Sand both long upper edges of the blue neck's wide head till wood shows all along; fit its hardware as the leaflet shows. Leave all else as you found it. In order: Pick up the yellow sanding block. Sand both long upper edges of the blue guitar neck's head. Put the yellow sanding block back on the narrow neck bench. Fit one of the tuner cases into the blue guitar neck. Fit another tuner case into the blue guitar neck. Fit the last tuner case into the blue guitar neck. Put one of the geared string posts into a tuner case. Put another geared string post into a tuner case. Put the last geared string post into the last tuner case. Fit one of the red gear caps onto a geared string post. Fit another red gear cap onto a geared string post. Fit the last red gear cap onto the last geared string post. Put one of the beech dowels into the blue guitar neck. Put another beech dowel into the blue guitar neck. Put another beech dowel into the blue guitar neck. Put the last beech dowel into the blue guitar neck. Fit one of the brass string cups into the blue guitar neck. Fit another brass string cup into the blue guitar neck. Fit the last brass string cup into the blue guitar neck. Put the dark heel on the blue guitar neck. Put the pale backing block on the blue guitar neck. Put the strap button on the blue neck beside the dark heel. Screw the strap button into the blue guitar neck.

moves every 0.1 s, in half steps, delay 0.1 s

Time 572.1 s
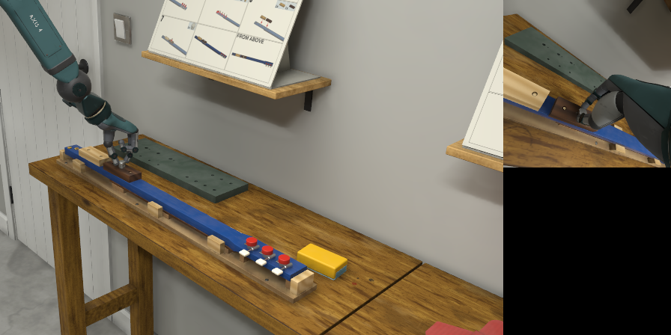C523 R426647592498600502585501553004t515533624i516561626m507545569e363522544

Rt502495500i499504500
Ri500505500
Rt496497500i503503500
Rt490500500i509500500
Rt486504500i512496500
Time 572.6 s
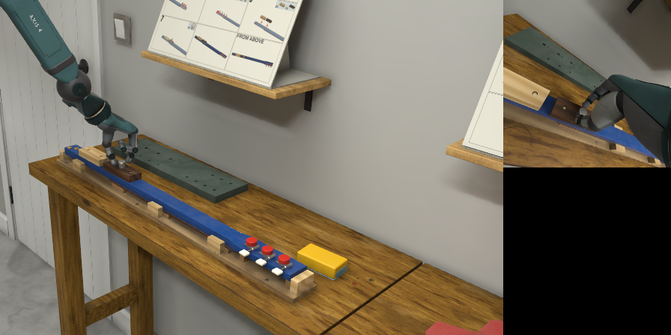C523 R426647592498600502585501553011t512529624i519565626m507545569e363522544

Rt488506500i511494500
Rt496508499i504492499
Rt504511499i498490498
Rt509512498i494488496
Rt510508499i495492497
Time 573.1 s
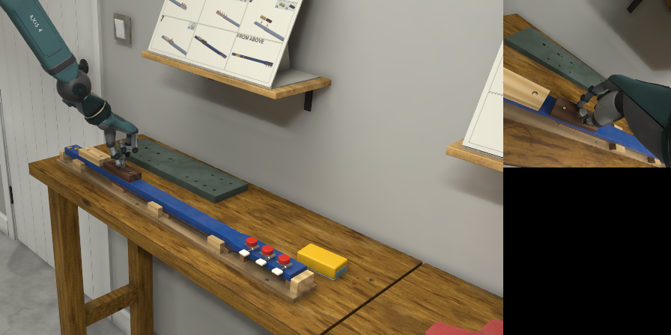C523 R426647592498600502585501553000t504538624i526555625m507545569e363522544

Ri496494498
Rt509507499i496494498
Rt510508498
Rt511508497i496493497
Ri495492496
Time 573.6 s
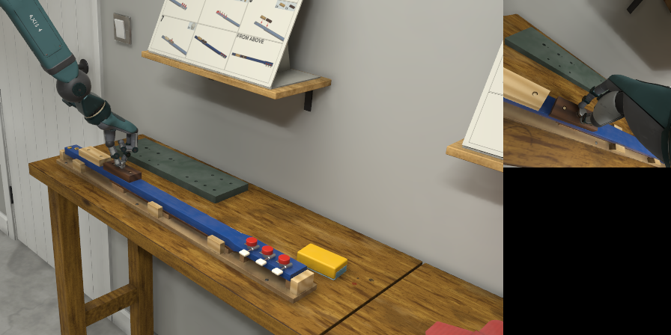C523 R426647592498600502585501553001t508535624i522558626m507545569e363522544

Rt511510496
Rt509511496i496490496
Rt508512496
Rt503500500i498501500
Rt502497499i499504500
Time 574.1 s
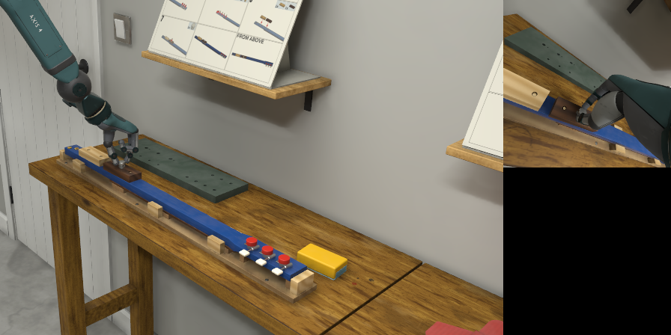C523 R426647592498600502585501553005t516533624i515561625m507545569e363522544

Rt501495499i499505500
Rt498496500i501503500
Rt492499500i507501500
Rt487503500i511497500
Rt487506500i512494500
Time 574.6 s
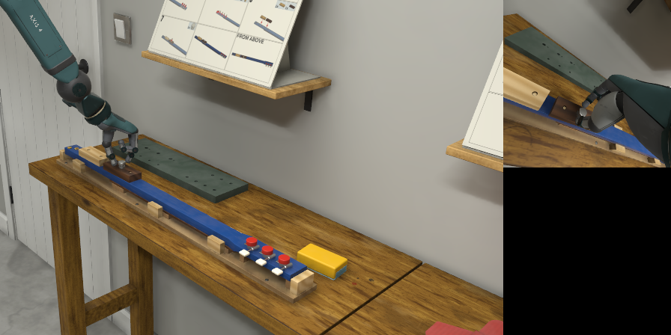C523 R426647592498600502585501553010t509530624i522565625m507545569e363522544

Rt493507500i507493500
Rt501509500i500491499
Rt507512499i495489497
Rt509511498i494489496
R500500500t510507499i496494498
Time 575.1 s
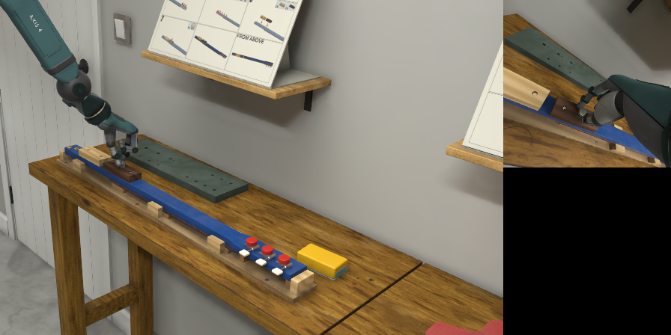C523 R426647592498600502585501553000t504538624i525555625m507545569e363522544

hold
Rt510507498i496494497
Rt511508497
Ri495492496
Rt511510496i496491496
